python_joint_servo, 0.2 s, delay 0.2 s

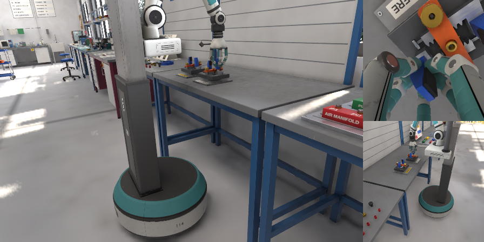R joints 7 19 134 -1 27 -8, 426 -50 933, -1 -1 -100, 100 4 -1, 18, tips 0 -18 146, 15 -5 146, 9 13 146, -9 13 145, -15 -5 147. Torso joints 741. Base. Camera -394 -1323 1150, 37 86 -35, 91 -42 -6
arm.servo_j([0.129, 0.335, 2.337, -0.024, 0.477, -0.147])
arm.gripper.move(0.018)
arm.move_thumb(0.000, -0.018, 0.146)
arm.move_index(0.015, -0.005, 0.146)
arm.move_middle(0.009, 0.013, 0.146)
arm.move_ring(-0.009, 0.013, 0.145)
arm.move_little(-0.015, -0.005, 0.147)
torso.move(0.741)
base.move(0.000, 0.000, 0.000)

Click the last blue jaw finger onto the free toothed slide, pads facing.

arm.servo_j([0.116, 0.369, 2.321, -0.055, 0.472, -0.114])
arm.gripper.move(0.003)
arm.move_thumb(0.000, 0.004, 0.133)
arm.move_index(-0.011, 0.002, 0.127)
arm.move_middle(-0.002, -0.011, 0.129)
arm.move_ring(0.000, -0.011, 0.129)
arm.move_little(0.015, 0.003, 0.125)
